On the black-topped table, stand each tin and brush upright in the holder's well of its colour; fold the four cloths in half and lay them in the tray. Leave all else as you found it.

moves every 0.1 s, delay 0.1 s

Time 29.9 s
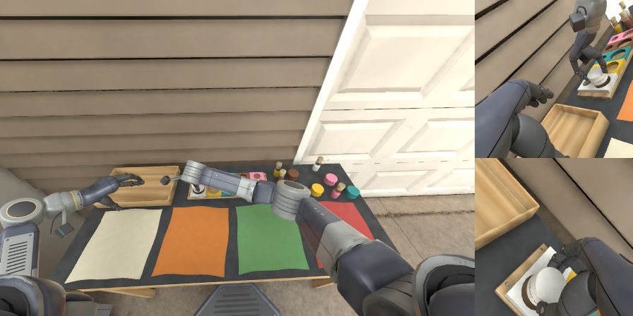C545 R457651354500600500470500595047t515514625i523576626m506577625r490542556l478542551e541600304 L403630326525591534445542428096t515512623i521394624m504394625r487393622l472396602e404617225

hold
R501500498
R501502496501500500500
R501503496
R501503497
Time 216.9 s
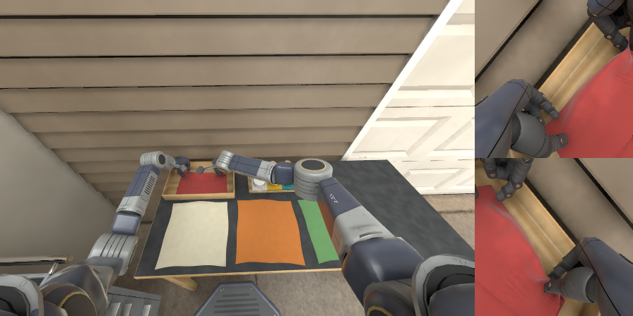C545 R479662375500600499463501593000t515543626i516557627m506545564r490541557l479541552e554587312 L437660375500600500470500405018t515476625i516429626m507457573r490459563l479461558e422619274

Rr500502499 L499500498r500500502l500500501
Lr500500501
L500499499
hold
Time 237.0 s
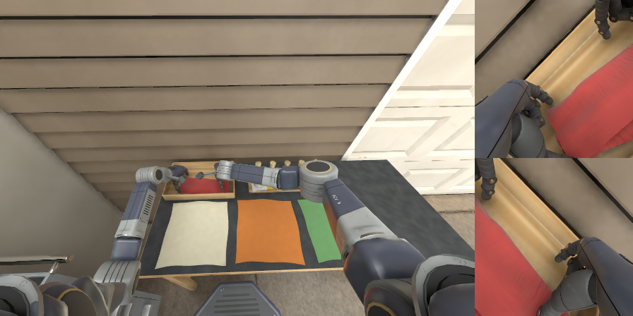C545 R481664370498600504474496596067t514488619i515597625m506544574r490540566l478539559e558588313 L436663365502600505481505402058t517503623i515403625m506456574r490460566l478461559e427628261

R500501503t496503500 L501501503t503495500
R500501503t498505501 L502501503
R500500503 L502501502t503501501
R501500503t500504501 L501501502t502502501
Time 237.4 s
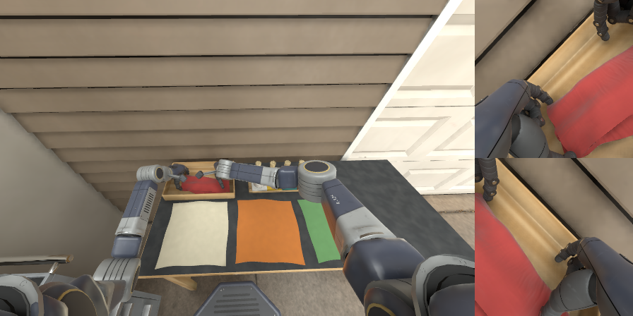C545 R480664371498600504474496596067t510489618i515597625m506544574r490540566l478539559e557588312 L436663366502600505481505402053t519498623i515403625m506456574r490460566l478461559e426627262

R501501504 L501501502t499502501
R500501503t499500501 L502502502t498502501
R500501502t499501501 L502502502t498502500
R500501502t501501501 L501502501t498502500
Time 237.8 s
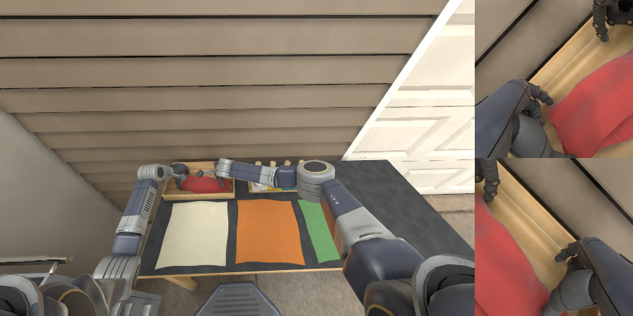C545 R480664373498600504474496596067t510489618i515597625m506544574r490540566l478539559e556588312 L436662367503600505481505402057t519502624i515403625m506456574r490460566l478461559e426627263

Rt501505501 Lt498501500
R501501501t500503501 L500501500
Rt501505501 Lt497500501
hold
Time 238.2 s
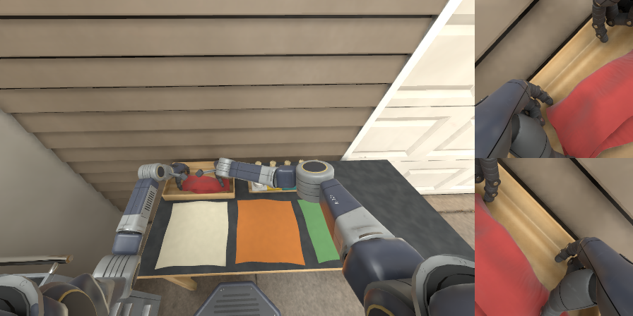C545 R480664373498600504474496596067t510488618i515597625m506544574r490540566l478539559e556588312 L436662368503600505481505402059t518504624i515403625m506456574r490460566l478461559e426626264

Rt500502501
Rt502500501 Lt497499500
Rt501502501
R500500499t503506504i500493500 Lt498495500i500505500
R500498499t504514506i500486501 L500499498t498488500i500512500
R500494499i500487500 L500496498t499487500i500512500
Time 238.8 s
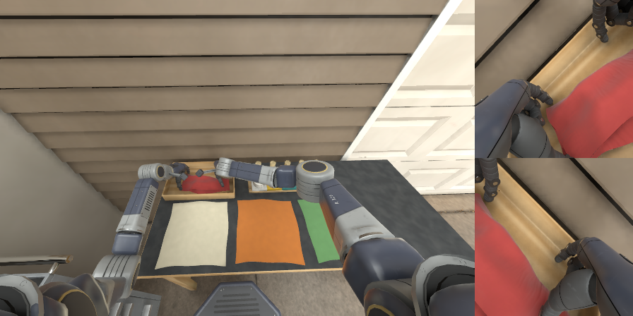C545 R480664373498600504474496596065t511489618i515595625m506544574r490540566l478539559e556588312 L436662368503600505481505402058t516504624i515405625m506456574r490460566l478461559e426626264

R501491499i500488500 L500492499t500488500i500511500
R501489499t503509500i500496500 L500489500t500489500i500505500
R502484497t501511500i500495500 L500486498t500496500i500505500
R504480494500500500500t500512500 L501484496t500497500i500504500
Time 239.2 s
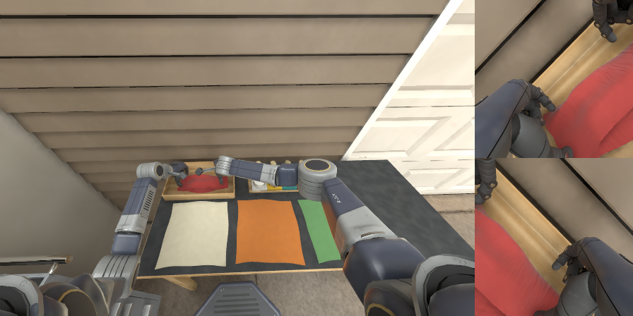C545 R480660373498600504474495596044t515503624i515580625m506544574r490540566l478539559e557586312 L436660367503600505481505402036t515489624i515419626m506456574r490460566l478461559e426626263

R507480490499500500500t500510500 L502482494499500500500t500498500
R509482487498500500500i500491499m500500499r500500499e513489503 L503482492498500501500t500488499i501512499m500500499r500500499l501500499
R508483487498500499500t500501500i499500500m500499500r500500501 L502483492497500501500t500498500i500501500m500500501r499500500l500500501
R508485488498500499500t500506499i500494499r500499500 L502485492m500500501r500500501
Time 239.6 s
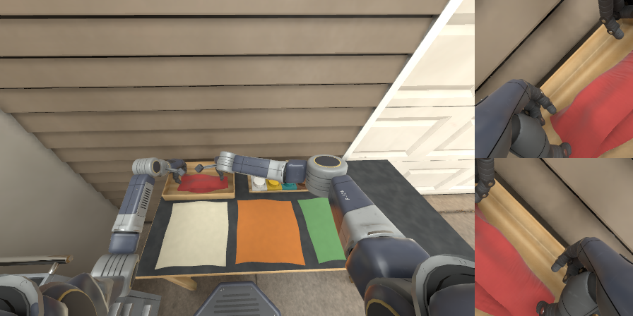C545 R483652369497600503474496596030t515515625i515576625m506544574r490540566l478539559e563583314 L437652365502600504481504402028t515483624i515424625m506456574r490460566l479461559e425626264

R507487490498500500500t500501500i500504501m500500501r500500501 L502487493498500500500m500500501r500500501l500500501
R506489491498500500500i500503500 L502489494
R505491492 L502491495499500500500
R504493494499500499500 L501493496499500500500
